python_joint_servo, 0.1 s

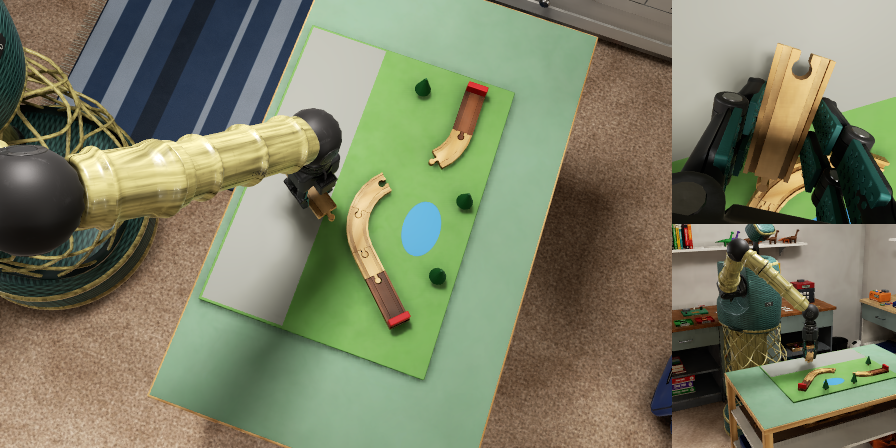R joints 126 15 33 100 -50 -47 93, 746 -63 80, -2 1 -100, 68 74 0, 39. Torso joints 600. Camera 840 -532 1409, -2 29 -96, 98 21 4
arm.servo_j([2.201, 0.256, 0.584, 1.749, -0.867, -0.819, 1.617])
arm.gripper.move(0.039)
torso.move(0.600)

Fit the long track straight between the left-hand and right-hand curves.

arm.servo_j([2.190, 0.179, 0.548, 1.640, -0.737, -0.812, 1.878])
arm.gripper.move(0.030)
